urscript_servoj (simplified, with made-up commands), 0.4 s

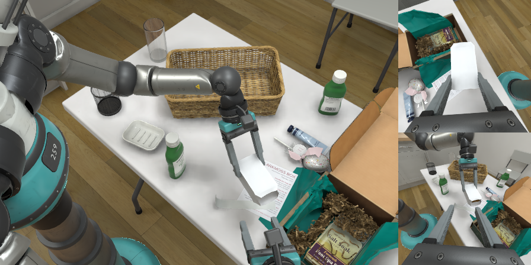R joints 38 28 -21 75 -88 93 -74, 451 -82 271, -7 83 -55, 100 8 -1, 52. L joints 25 28 -21 93 -123 82 -42, 459 115 175, 23 -49 -84, -91 -42 0, 56. Torso joints 337. Camera 352 -402 1029, -1 59 -80, 100 -4 -4
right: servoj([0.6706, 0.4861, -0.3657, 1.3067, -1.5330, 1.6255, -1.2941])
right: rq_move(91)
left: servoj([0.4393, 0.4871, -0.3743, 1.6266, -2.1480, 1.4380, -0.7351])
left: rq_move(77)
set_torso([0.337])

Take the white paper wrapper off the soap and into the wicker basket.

right: servoj([0.6374, 0.4188, -0.4182, 1.3129, -1.5900, 1.5426, -1.2926])
right: rq_move(178)
left: servoj([0.5377, 0.5142, -0.3889, 1.5887, -1.9873, 1.5844, -0.9574])
left: rq_move(109)
